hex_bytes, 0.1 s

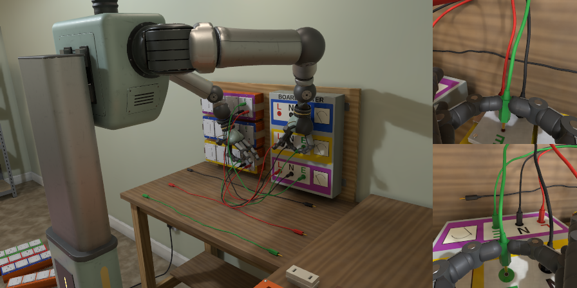R 275 423 1287, -8 98 18, -73 -18 66, 5, tips 0 -13 129, 23 85 143, 0 10 131, -23 78 145. L 75 515 1480, 30 94 -19, -65 34 68, 5, tips 0 13 129, 23 -78 145, 0 -10 131, -23 -78 145. Base. Camera 626, -2 28 96, 100 6 0

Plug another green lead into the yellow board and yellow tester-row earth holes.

7E97FF801800800800FFF8008008008008008008008008008008008007E88007F8800800800FFF800800800800800800800800800800800800800800800
